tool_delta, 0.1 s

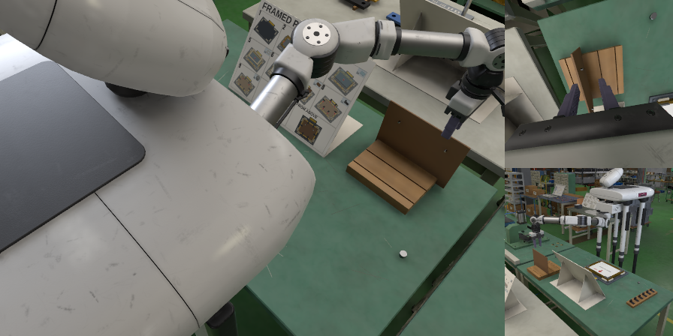R 483 709 661, -1 100 -1, -72 -1 -70, 36. Base. Camera 931, 1 80 61, 100 -1 0

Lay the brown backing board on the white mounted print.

R496497504 B500500500
